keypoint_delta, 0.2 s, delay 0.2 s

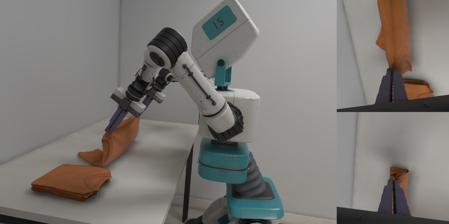R -145 272 1366, -53 85 10, 83 53 -17, 4. L -220 272 993, -53 84 11, 83 54 -16, 4. Base. Camera 1213, 1 18 98, 100 -6 0

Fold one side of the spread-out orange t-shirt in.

R529532494517512496511505497 L530532493511505499517513498 B500500500
